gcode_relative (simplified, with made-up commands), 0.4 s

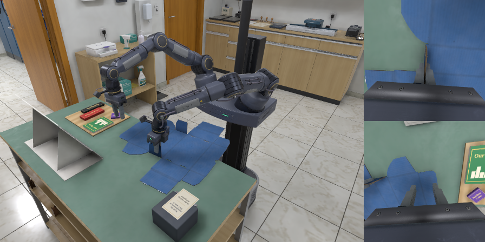R 640 -288 141, 0 12 -99, 0 -99 -12, 40. L 626 -40 40, 2 -14 -99, -99 -14 0, 2. Base. Camera 1247 635 770, -65 -55 -53, -65 76 0

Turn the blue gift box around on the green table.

T2 G91 G1 X-14.2 Y-39.8 Z-0.1 A0.0 B0.2 C-16.4 S0.2
